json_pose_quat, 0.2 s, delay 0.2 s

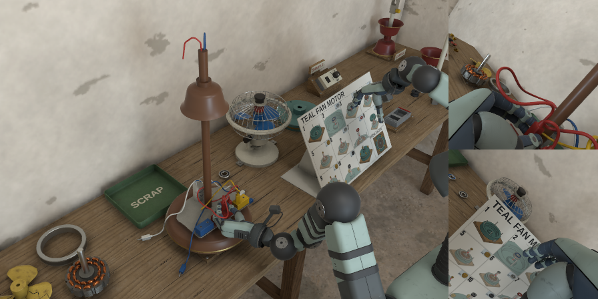R 500 -242 313, 0 0 -100, 100 0 0, 81, tips 13 -10 103, 18 89 104, 3 90 105, -11 90 102. L 564 237 157, 96 -27 -1, -27 -96 2, 7, tips 13 -28 105, 20 -47 105, 6 -48 105, -8 -36 47. Camera -163 769 1060, 63 -47 -61, -60 -80 0
{"right": {"position": [0.500, -0.242, 0.313], "rotation": [0.001, -0.707, -0.707, 0.001], "gripper": 0.081, "thumb": [0.013, -0.010, 0.103], "index": [0.018, 0.089, 0.104], "middle": [0.003, 0.090, 0.105], "ring": [-0.011, 0.090, 0.102]}, "left": {"position": [0.564, 0.237, 0.157], "rotation": [0.102, 0.704, -0.091, 0.697], "gripper": 0.007, "thumb": [0.013, -0.028, 0.105], "index": [0.020, -0.047, 0.105], "middle": [0.006, -0.048, 0.105], "ring": [-0.008, -0.036, 0.047]}}

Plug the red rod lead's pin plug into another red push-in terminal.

{"right": {"rotation": [0.001, -0.708, -0.707, 0.001]}, "left": {"position": [0.565, 0.237, 0.154], "gripper": 0.000, "thumb": [0.015, -0.046, 0.097], "index": [0.018, -0.037, 0.102], "middle": [0.004, -0.039, 0.101]}}
